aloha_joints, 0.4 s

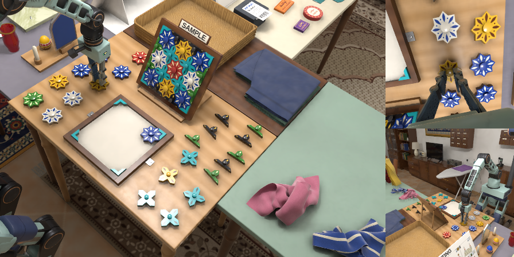R joints 1 49 6 88 -7 43 3, 588 34 38, 1 0 -100, -10 100 0, 21. Torso joints 347. Base. Camera -37 -828 1142, 50 33 -80, 65 -75 9
[0.015, 0.860, 0.110, 1.537, -0.125, 0.745, 0.051, 0.15, 0.347, 0.000, 0.000, 0.000]

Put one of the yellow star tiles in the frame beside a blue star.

[0.016, 0.846, 0.112, 1.540, -0.124, 0.755, 0.050, 0.09, 0.347, 0.000, 0.000, 0.000]
